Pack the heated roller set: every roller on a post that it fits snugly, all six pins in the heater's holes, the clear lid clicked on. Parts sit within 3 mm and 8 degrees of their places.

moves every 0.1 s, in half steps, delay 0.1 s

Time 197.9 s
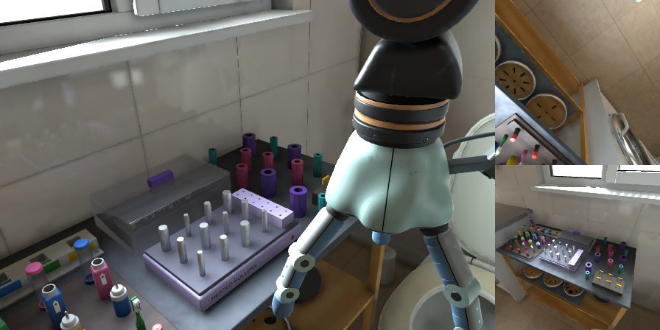C528 R525565314499600500465500406142t500418647i571541647m429541647e586446286

hold
B503499497
B510495491
B521489482
B531484472
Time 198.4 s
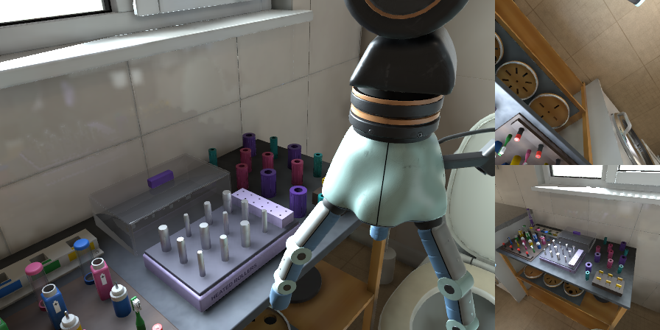C528 R524565319499600501462500407142t500418647i571541647m429541647e583446290

B540479464
B547475458
B552472453
B555470450
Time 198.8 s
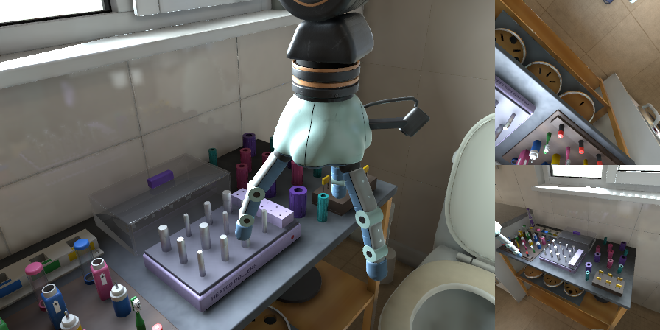C528 R515565346499600500451500413142t500418647i571541647m429541647e570446310

B557469448
B558468447
B555470449
B551472453
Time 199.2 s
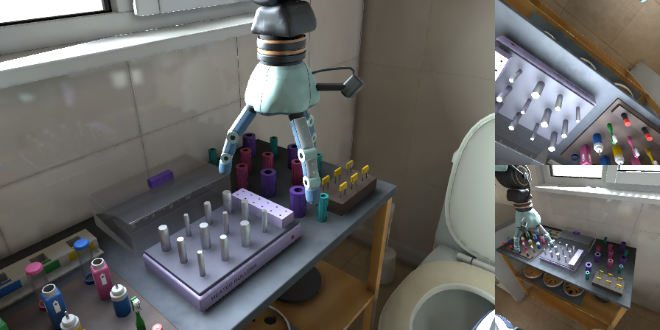C528 R509566382500600500438500421142t500418647i571541647m429541647e558446337

B546475458
B538479465
B530484473
B520490481
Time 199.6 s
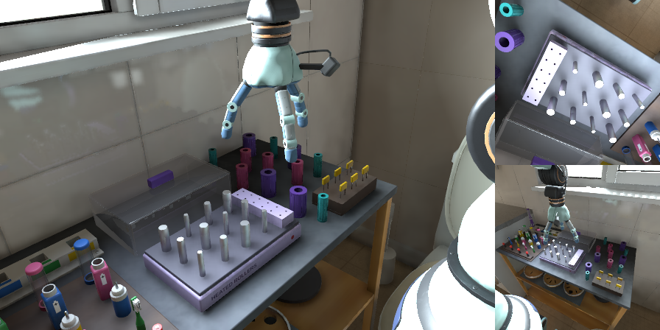C528 R508566408500600500430500429142t500418647i571541647m429541647e552446357

B510495490
hold
hold
hold
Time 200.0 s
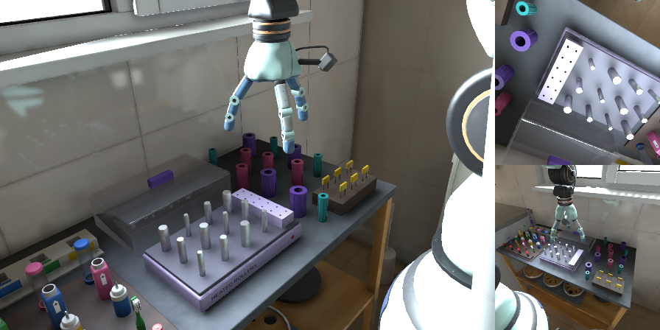C528 R509565411500600500429500430142t500418647i571541647m429541647e552446360

hold
hold
hold
hold
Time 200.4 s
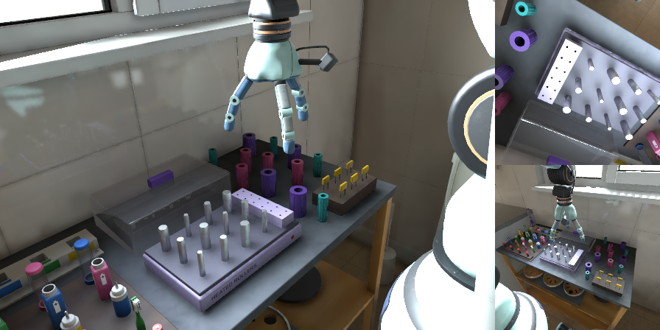C528 R509565411500600501429500430142t500418647i571541647m429541647e552446360

R505498509500504500500t500507500i494497500m506497500
R509496521500506500500t500512500i490494500m510494500
R516506531500510500500t500511500i490494500m510494500
R519518539500512500500t500509499i491495499m509495499
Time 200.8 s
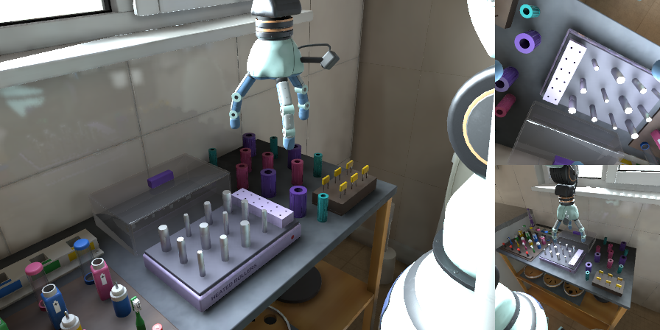C528 R511566415500600500425500433126t500429647i562535647m438535647e551447361

R520524543500514500500t500506500i491495500m509495500
R519524542500514500500t500505500i490495500m510495500
R519524542500514500500t500505500i490494500m510494500
R520524543502512499500t500507500i490494500m510494500
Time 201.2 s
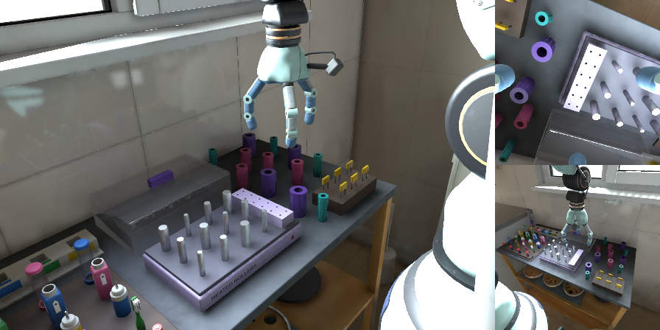C528 R515571424499600500419499441105t500436647i551530647m449530647e548449369

R520524543502512499500t500508500i490494500m510494500
R519524542500514500500t500508500i490494500m510494500
R520524540500514500500t500508500i490494500m510494500
R520524543502514499500t500508500i490494500m510494500
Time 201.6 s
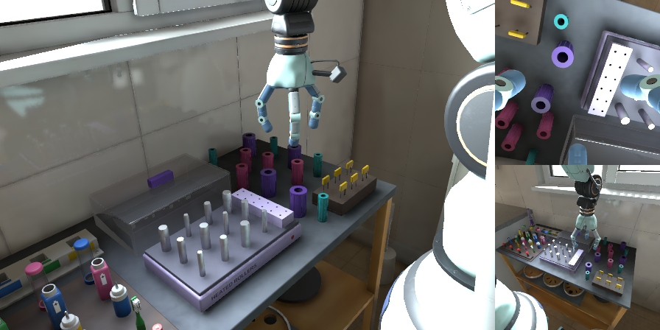C528 R520576433500600500413500450080t500446647i539523647m461523647e547453377

R519522542502514499500t500509500i489494500m511494500
R519522542500514500500t500511500i489494500m511494500
R520524540501512502500t500512500i489494500m511494500
R520524540501512502500t500512500i495497500m505497500
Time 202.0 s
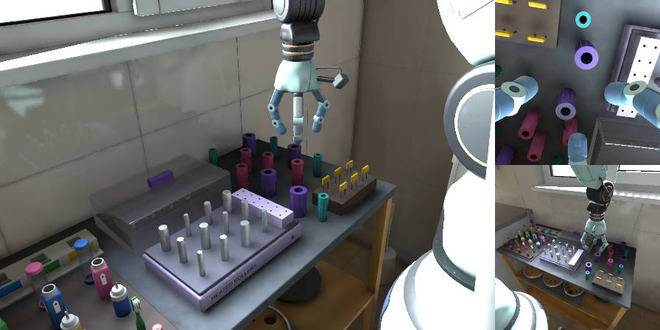C528 R524581443500600500409500459053t500458647i527516647m473516647e546457385

R520524540500514500500t500512500i496497500m504497500
R519524542502514499500t500512500
R520524543502514499500t500506498i490494496m510494496
R519522542500512500500t500504500i499500500m501500500
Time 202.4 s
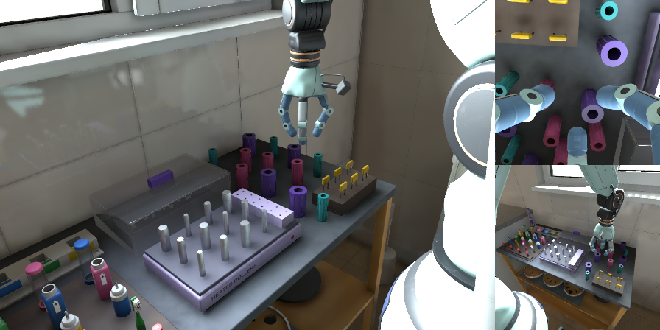C528 R528587452500600500405500468036t500472647i522512646m478512646e546462393

R520524543500514500500t500502500
R519524542502514499500
R519524542502514499500
R520524543500514500500
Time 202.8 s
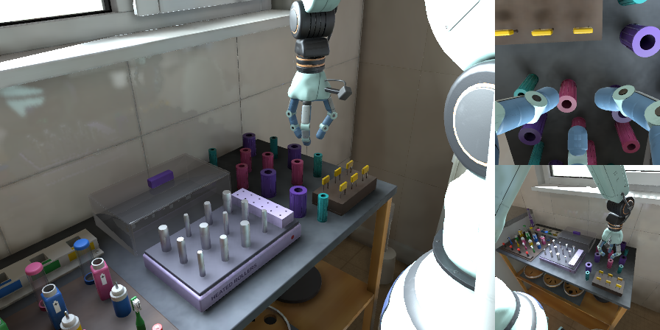C528 R532592461500600500402500479036t500474646i522513647m478513647e547468401

R522524542500512500500
R522524542500512500500
R518522540502514499500
R518524540502514499500
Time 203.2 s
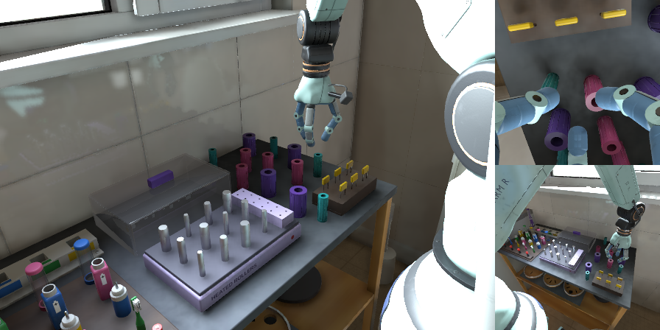C528 R537597470500600499401500488036t500474646i522513647m478513647e548475408

R519526539501512502500
R517528536501510502500
R512528524502508499500
R506528513
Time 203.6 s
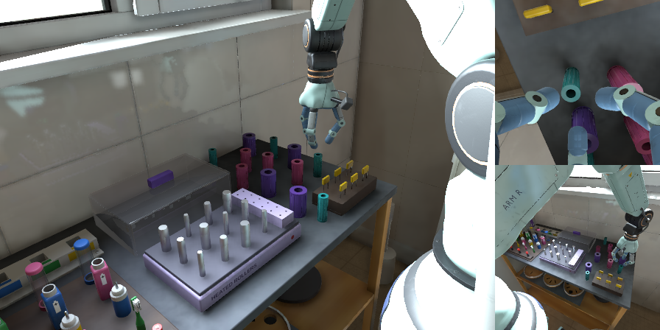C528 R540603477500600499400500497036t500474646i522513647m478513647e550482414

R501518504
hold
hold
hold
hold
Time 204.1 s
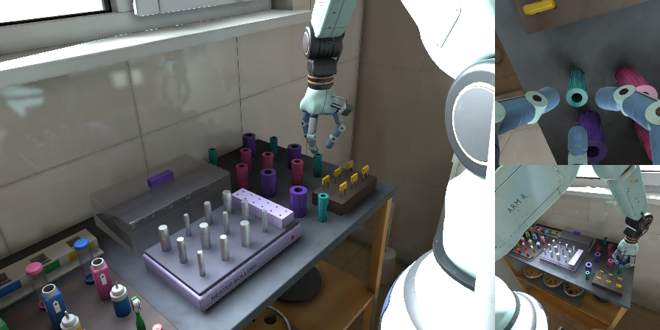C528 R541605478500600500400500497036t500474646i522513647m478513647e550483415

R501514502i499499500m501499500
R501530502501502502500t500504499i494496498m506496498
R501538502t500504500i496497500m505497500
R501534502t500511500i491495500m509495500
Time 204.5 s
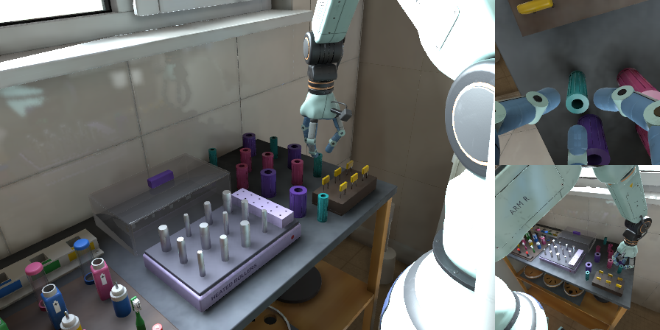C528 R541611478500600500400500498028t500477646i519511646m481511646e550486417

R498520501t500505499i494496498m506496498
Rt500503500i497498500m503498500
R500500500t500501500i498499499m502499499
Rt500508497i491495496m509495496
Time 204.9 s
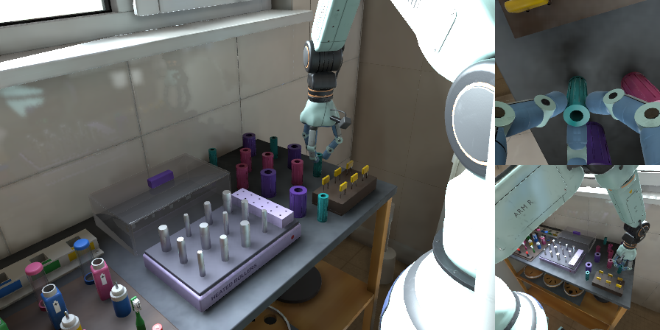C528 R541613478500600500400500498020t500481646i515508646m485508646e549488418

R500498500t500514494i483491491m517491491
R500484500t500516492i480489488m520489488
R499464498
R491440489
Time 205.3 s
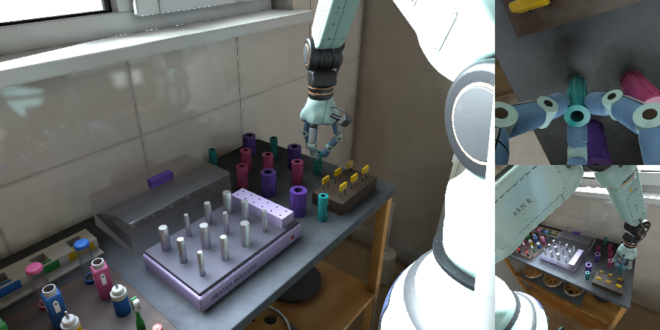C528 R541610478500600501400500498016t500484646i514508646m487508646e550485417

R481422480t500514493
R461426462
R445442447
R434462436
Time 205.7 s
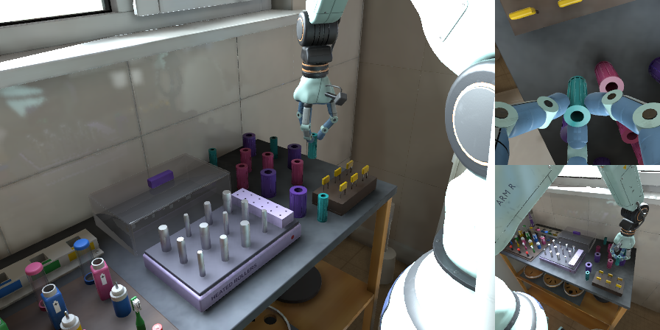C528 R533594470500600501400500498016t500484646i514508646m487508646e547474406

R428480429
R427490428
R426492426
R427492428
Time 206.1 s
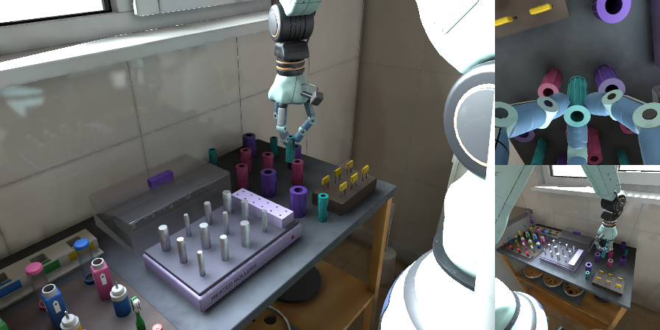C528 R517591455500600501400500498016t500484646i514508646m487508646e540467397

R426492426
R426490426
R427490428
R427492428
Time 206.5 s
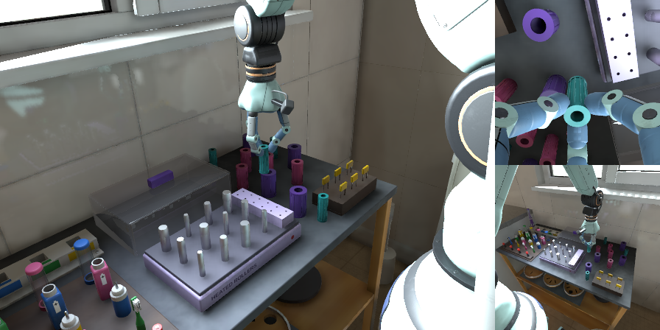C528 R501589438500600501400500498016t500484646i514508646m487508646e534463388

R427492428
R426492429
R426492429
R426492426
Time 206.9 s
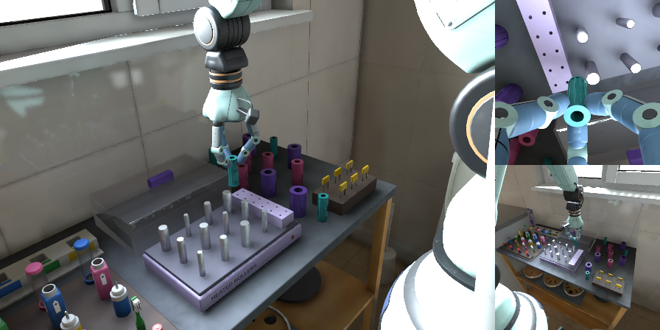C528 R484587422500600501400500498016t500484646i514508646m487508646e528462380

R427490428
R428492429
R434496436
R457508458
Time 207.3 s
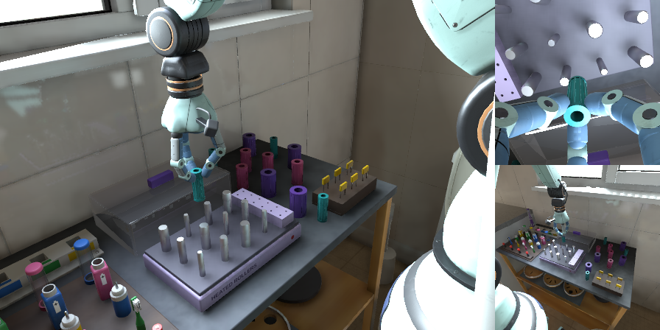C528 R469586407500600501400500498016t500484646i514508646m487508646e522462374

R479520481
R492518494
hold
hold
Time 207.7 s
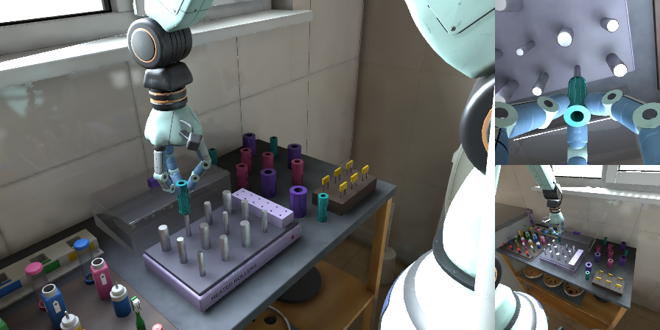C528 R466589404499600500400499498016t500484646i514508646m487508646e519464374

hold
R501508502
R500516500499500498500
R500520500
R500524500
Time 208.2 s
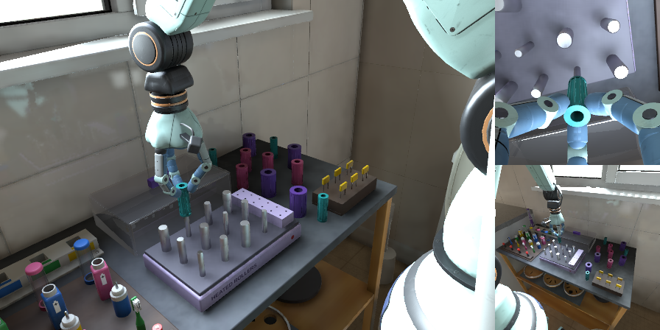C528 R466591404500600500400500498016t500484646i514508646m487508646e518465375

R500538500
R500550500t500511495i486492492m514492492
R500546500t500504499i495497498m505497498
R500532500t500499500i501500500m499500500
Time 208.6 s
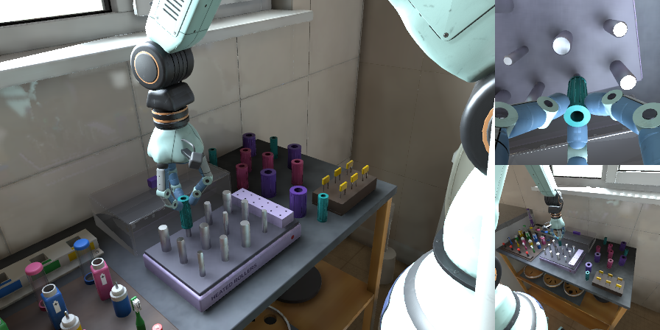C528 R466600404500600500400500498016t500484646i514508646m487508646e514470377

R500516500t500497500i503502500m497502500
Rt500497500
Rt500498500
Ri502501500m498501500
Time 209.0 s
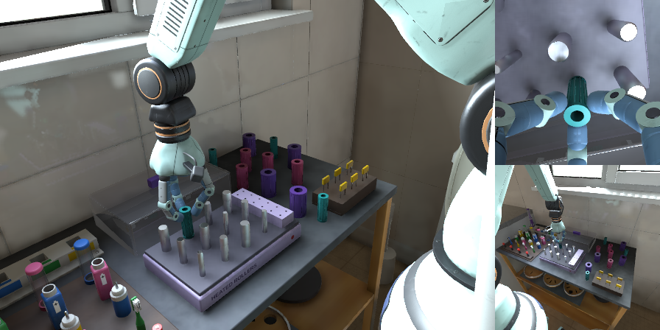C528 R466603404500600500400500498023t500480646i517509646m484509646e513471378

R500498500t500499500i502501500m498501500
R500484500t500499500
R504468505t500499500
R515462524500506500500t500499500
R528464549500516500500t500493500i506504500m494504500
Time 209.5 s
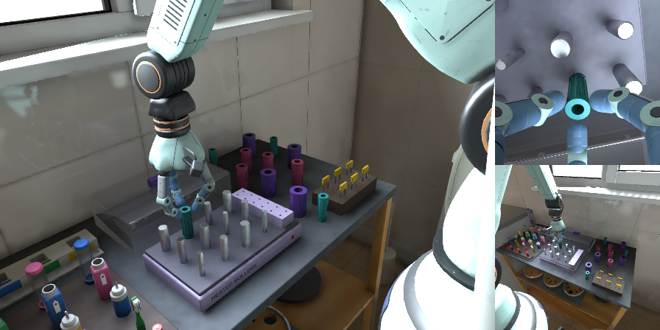C528 R467598405500600500400500498026t500479646i519510646m482510646e516468377

R540482573500522500500t500491501i507505501m492505501
R547502588500526500500
R550514591502526499500t500496500
R550514591502526499500i502501500
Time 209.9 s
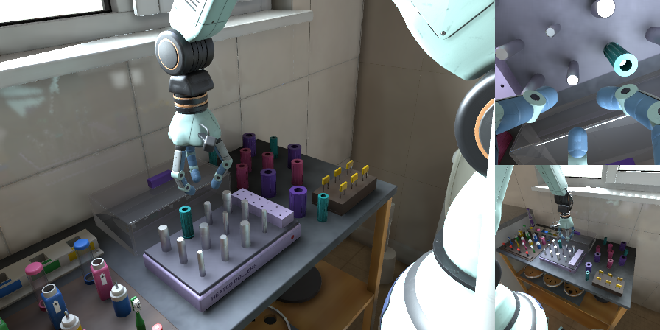C528 R476596421500600499401500515042t500471647i525515647m475514647e521469385

R550512591502526499500
R550512591501528502500
R549512590501528502500
R550512591502526499500
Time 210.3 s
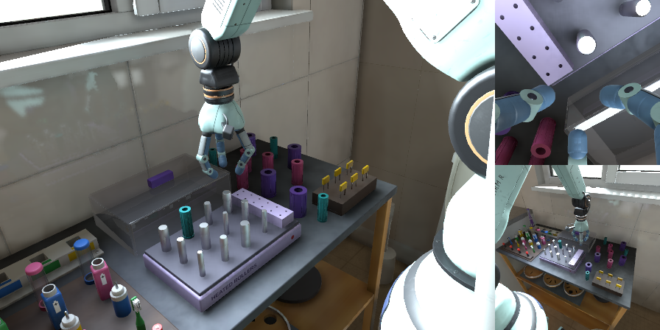C528 R486599441499600500406499535044t500470647i526515647m474515647e525474395

R550514591502526499500
R550512588502526499500
R551512590503526500500
R549512590501526502500
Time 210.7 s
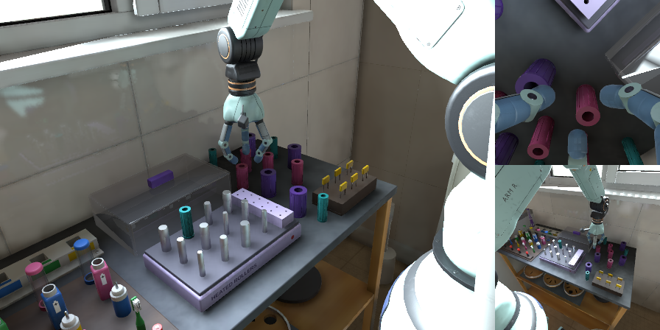C528 R497601462500600500415500553044t500470647i526515647m474515647e530482406

R547514588500526500500
R544516581502524499500
R529522554503516500500
R515526527503508500500
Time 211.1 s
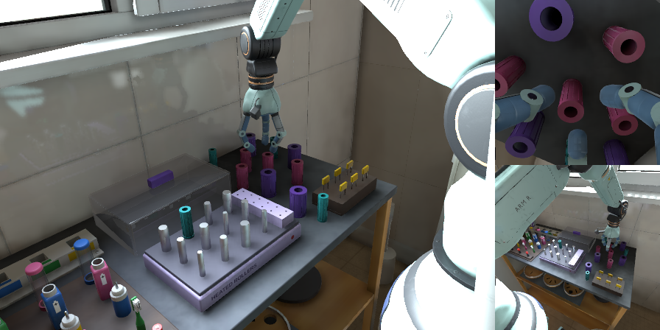C528 R507605480500600500426500568044t500470647i526515647m474515647e534491415

R505518509
R501508502500500500500
hold
hold
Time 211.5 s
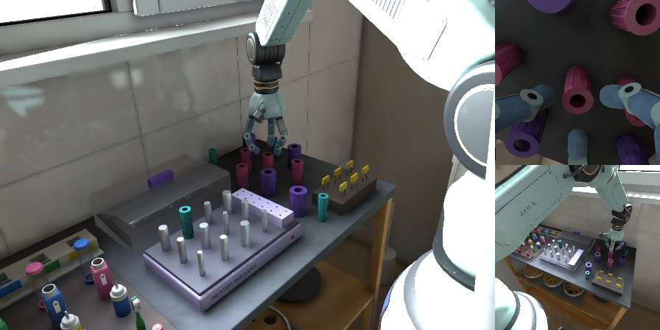C528 R508608482500600500428500569044t500470647i526515647m474515647e534494416

R499510498t500501500i499499500m501499500
R499522498t500504499i494497498m506496498
R500526500t500505500i496497500m505497500
R500524500t500507500i495497500m505497500
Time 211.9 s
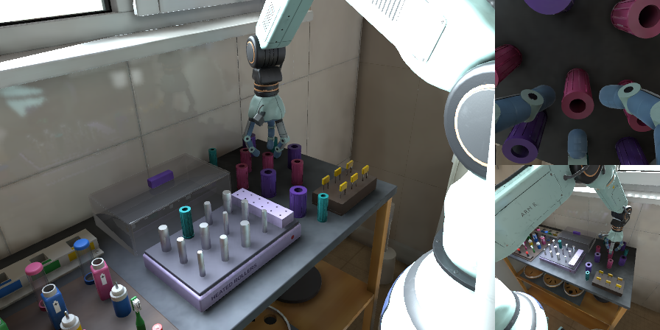C528 R508611481500600500427499569039t500472646i523514646m477513646e534496417

R500514500t500506498i493496497m508496497
R500504500t500503500i497498500m504498500
Rt500504501i497498501m503498501
Rt500501500i498499500m502499500
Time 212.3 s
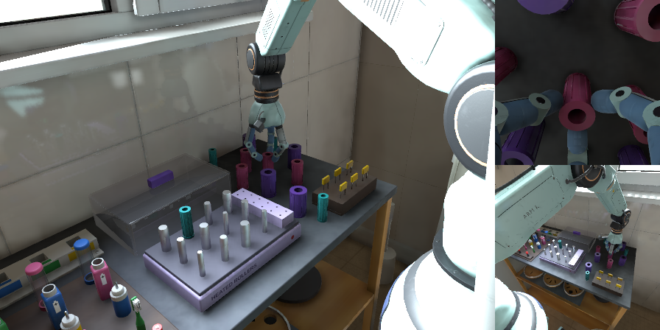C528 R508614481500600500427499569028t500477646i519511646m482510646e534497418

R500498500t500507497i490494495m510494495
R500484500t500512493i483490490m518490489
R499462498t500514493i483490490m518490489
R494436487t500513494i484491491m517491490
